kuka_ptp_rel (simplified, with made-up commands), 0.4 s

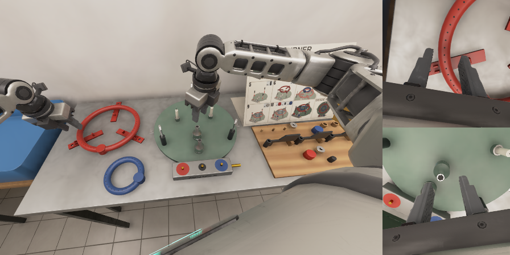R joints 72 49 -75 114 77 -92 32, 416 -183 983, 7 4 -100, 50 -87 1, 38. L joints 66 37 -68 68 66 -75 14, 593 262 916, 24 -6 -97, -23 -97 0, 38. Torso joints 473. Base. Head -22 52. Camera 110 -28 1340, 58 -23 -78, -37 -93 0

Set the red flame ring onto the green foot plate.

R: PTP_REL {A1 -1.47, A2 -19.04, A3 -2.60, A4 -14.48, A5 -11.08, A6 1.61, A7 23.31}
L: PTP_REL {A1 -0.47, A2 -2.80, A3 -0.15, A4 -5.40, A5 -1.05, A6 2.77, A7 -1.24}
SET_torso({t1 1.3})
